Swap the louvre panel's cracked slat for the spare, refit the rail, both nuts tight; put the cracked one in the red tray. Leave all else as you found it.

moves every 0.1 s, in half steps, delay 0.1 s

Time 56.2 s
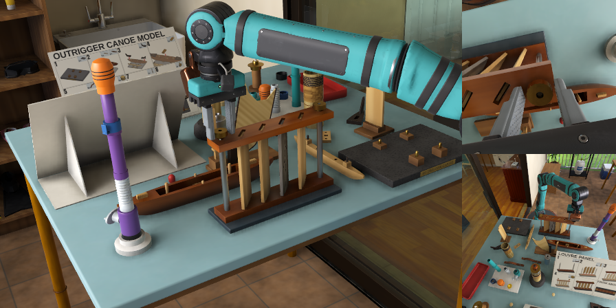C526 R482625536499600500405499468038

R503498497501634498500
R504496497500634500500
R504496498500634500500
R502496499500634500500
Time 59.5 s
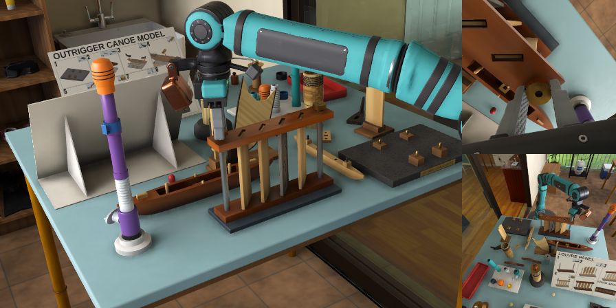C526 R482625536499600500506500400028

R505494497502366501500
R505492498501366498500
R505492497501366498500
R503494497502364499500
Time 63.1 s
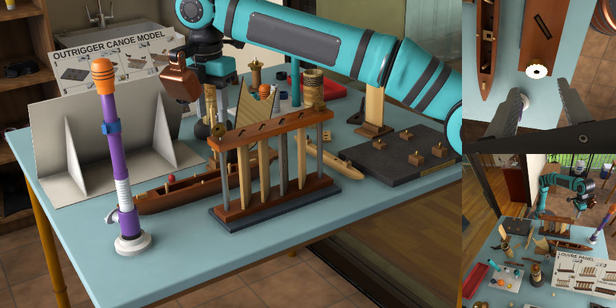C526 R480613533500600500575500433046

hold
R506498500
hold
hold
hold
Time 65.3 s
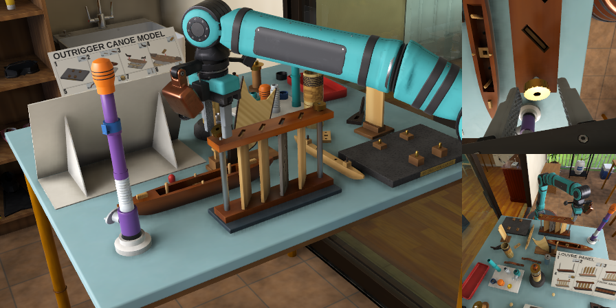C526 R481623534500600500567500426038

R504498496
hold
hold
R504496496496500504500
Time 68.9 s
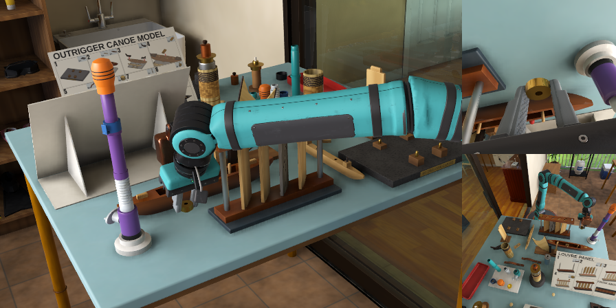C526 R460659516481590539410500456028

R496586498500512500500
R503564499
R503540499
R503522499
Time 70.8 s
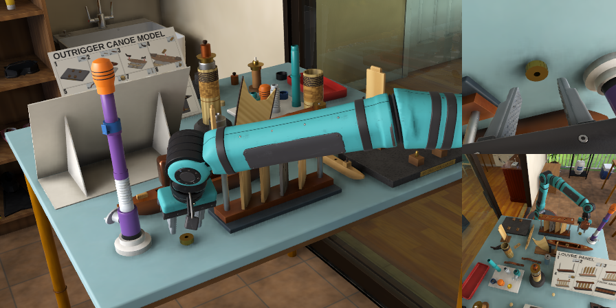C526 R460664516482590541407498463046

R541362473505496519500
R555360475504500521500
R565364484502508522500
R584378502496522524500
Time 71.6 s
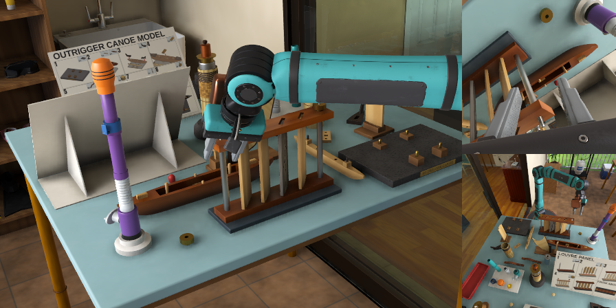C526 R487625518470585543405471490046

R634462566471568523500
R635466569470572522500
R632466572471576522500
R628470578468584519500
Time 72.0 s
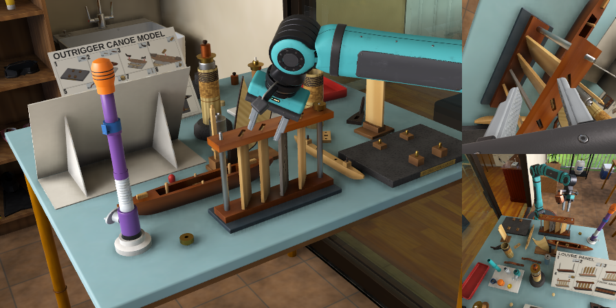C526 R508620528474588540413461529046

R621474588464594517500
R608482600458606512500
R595488608454616508500
R575496612450620502500
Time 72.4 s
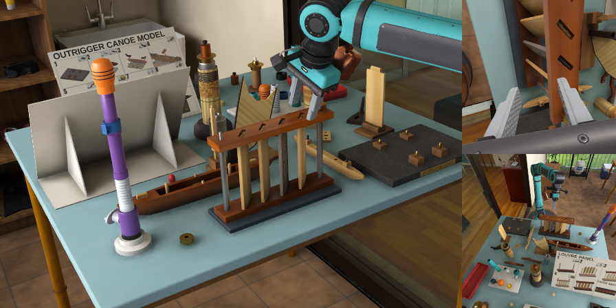C526 R530616546487595528457469585046

R559498609450618497500
R542502593455602496500
R529502573466580495500
R519500545478550497500
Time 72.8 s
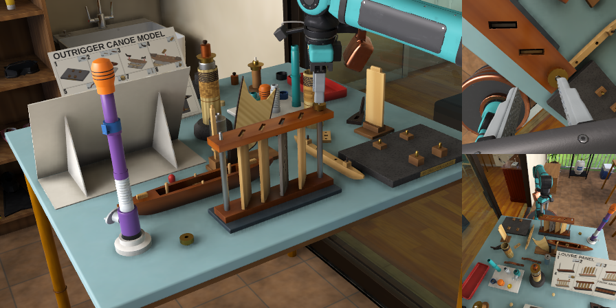C526 R537616562498600508512493599046

R512498524487528498500
hold
hold
hold
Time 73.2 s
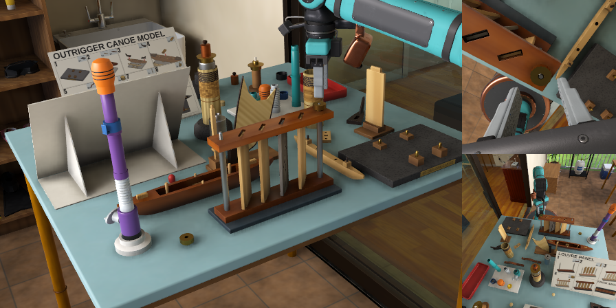C526 R539616566500600500529500596046

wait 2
R499516502500514500500
R498536507500528500500
R498548507500528500500
R501546504500518500500
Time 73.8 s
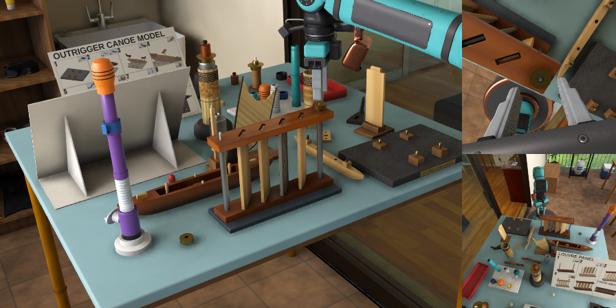C526 R539620567500600500538500592046

R502532499
R502520499
R502508499
hold
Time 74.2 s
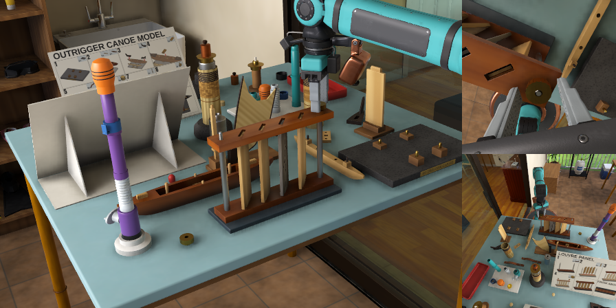C526 R539626568500600500543500590046

hold
R503498496500502500460
R503498496500502500460
R501498497500500500464
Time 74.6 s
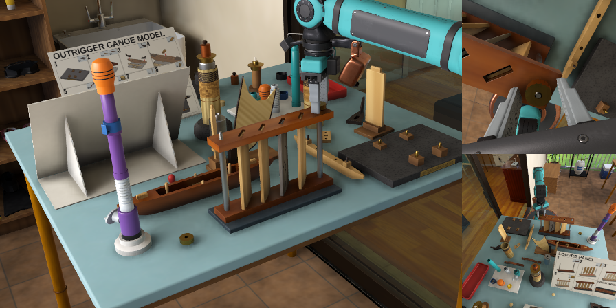C526 R539626568500600500543500590035

hold
hold
hold
R502498499500456500500
R502498499500410500500
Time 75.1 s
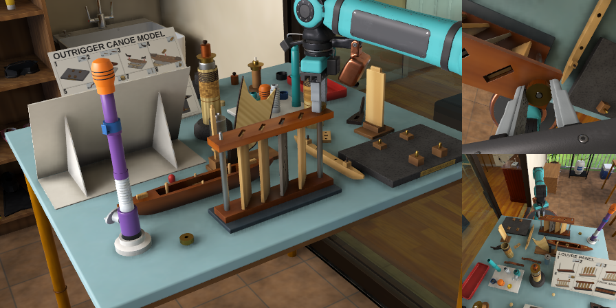C526 R538626568500600500538500592029

R502498499500376500500
R502498500500368500500
R502498498500366500500
R502498498500366500500
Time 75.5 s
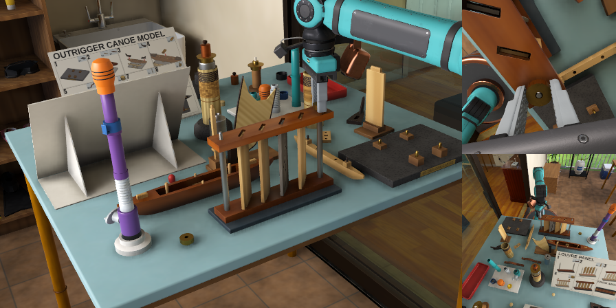C526 R538626568500600500463500593029

R503498499500366500500
R503498499500366500500
R501498499500366500500
R502498499500366500500
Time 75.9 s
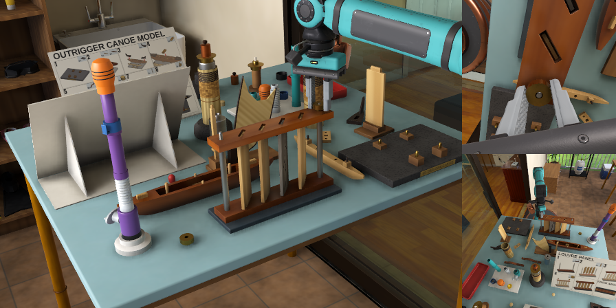C526 R538626568500600500411500546029

R502498499500366500500
R502498500500366500500
R502498498500366500500
R502498499500366500500
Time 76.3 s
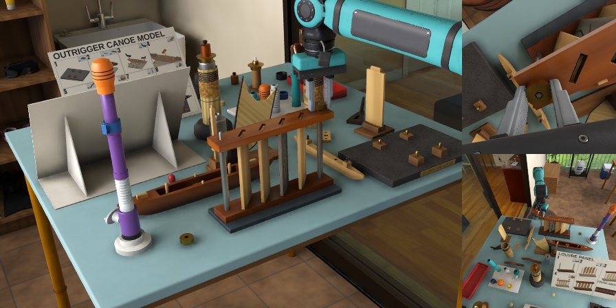C526 R539626568500600500409500458029

R503498499501366498500
R503498500501366498500
R501498499501366499500
R502498499502366499500
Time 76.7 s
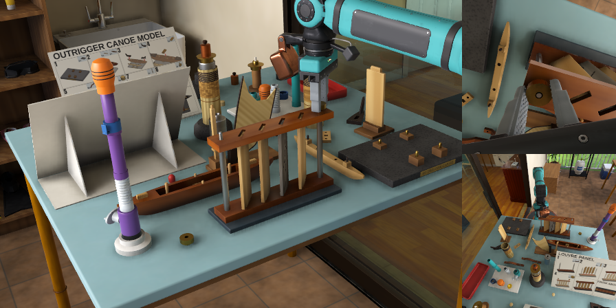C526 R539626568500600500468500405029

R502498499500366500500
R502498500500366500500
R502498498500366500500
R502496499500366500500
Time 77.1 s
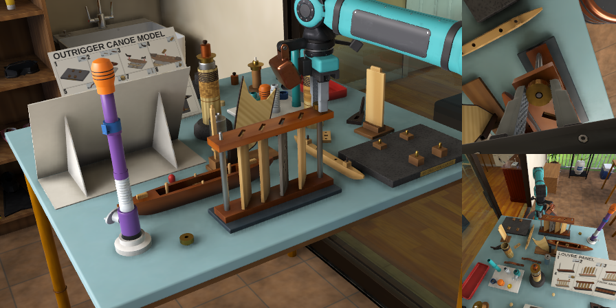C526 R539626568500600500538500408029

R503496499500366500500
R501496498500366500500
R502496499500366500500
R502496499500368500500
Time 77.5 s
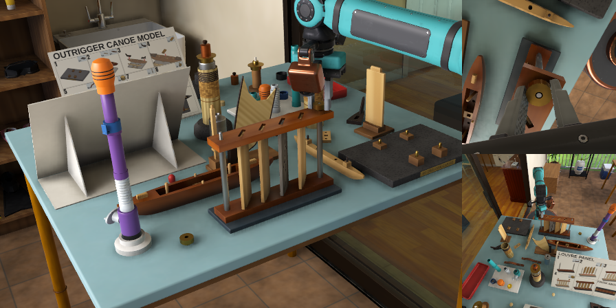C526 R539626568500600500593500464029

R501498498500382500500
R502498498500406500510
R502498498500440500500
hold
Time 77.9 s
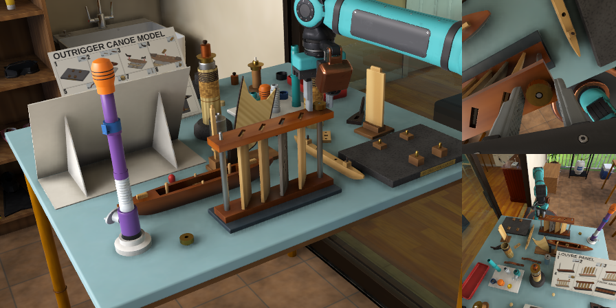C526 R538626568500600500594500534039

R503496499502518501500
R503496499502570501500
R503496497500610500500
R503498497500628500500
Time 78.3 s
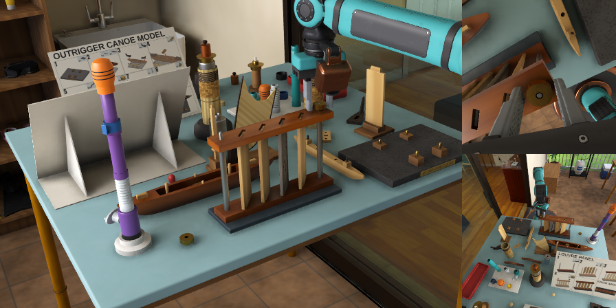C526 R538626568500600501599500514039

R502498498500634500500
R502498498500634502500
R504496499501634502500
R503496498501634502500
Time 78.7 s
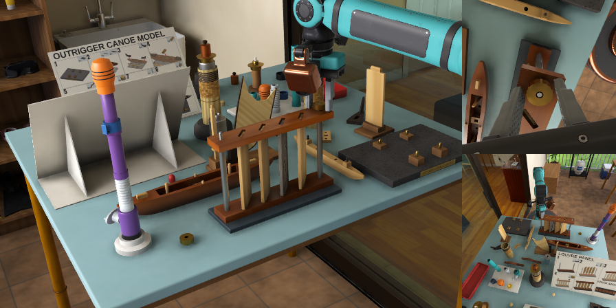C526 R538626568500600500579500439039

R504496499500634500500
R503498499500634500500
R503498499502634501500
R502498498502634502500
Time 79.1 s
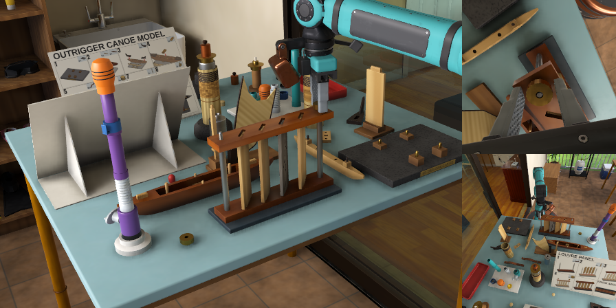C526 R539626568501600500499500400039

R502496496502634502500
R503498497500634502500
R501498497500634500500
R502498499500632500500
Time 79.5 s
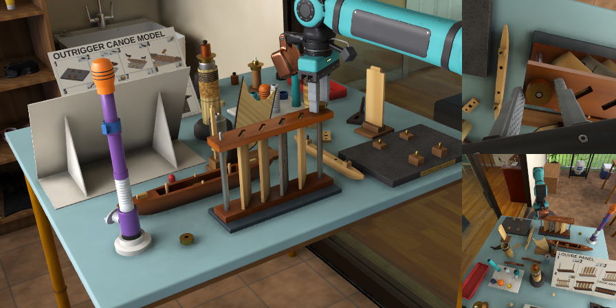C526 R539626568500600500427500432039

R501496499500632500500
R504496498502634501500
R503496497502634501500
R502498498500634500500
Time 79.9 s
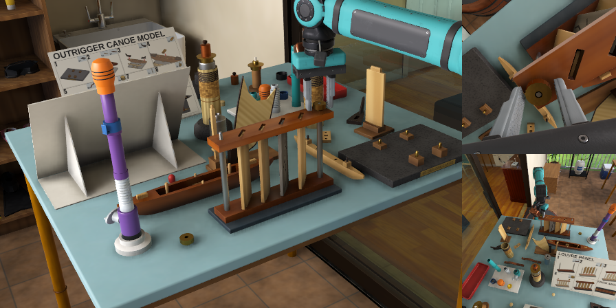C526 R539626568500600500400500506039

R502498498500634500500
R502498499500634500500
R504498498500634500500
R503498497500634500500
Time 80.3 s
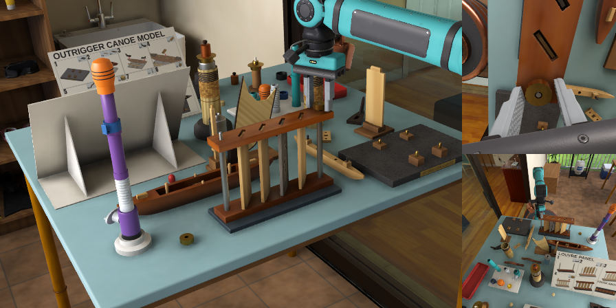C526 R539626568500600500436500577039

R501498498500634500500
R501496498500634500500
R502496499500626500500
R504498498500602500500
